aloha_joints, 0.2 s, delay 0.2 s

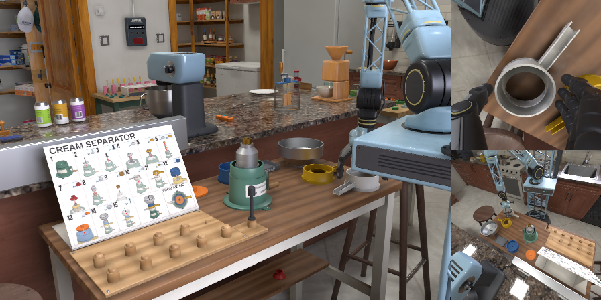R joints 42 39 0 139 23 2 -90, 368 -276 42, 2 0 -100, 91 41 2, 133, tips 0 -79 177, 30 78 178, 0 77 178, -30 76 178. Torso joints 564. Base. Camera -263 1158 573, 65 -71 -28, -74 -67 -3
[0.740, 0.672, 0.000, 2.424, 0.401, 0.032, -1.565, 0.87, 0.000, -0.079, 0.177, 0.030, 0.078, 0.178, 0.000, 0.077, 0.178, -0.030, 0.076, 0.178, 0.564, 0.000, 0.000, 0.000]

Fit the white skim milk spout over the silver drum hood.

[0.740, 0.672, 0.000, 2.424, 0.401, 0.032, -1.565, 0.71, 0.000, -0.067, 0.176, 0.030, 0.063, 0.178, 0.000, 0.062, 0.178, -0.030, 0.061, 0.178, 0.564, 0.000, 0.000, 0.000]
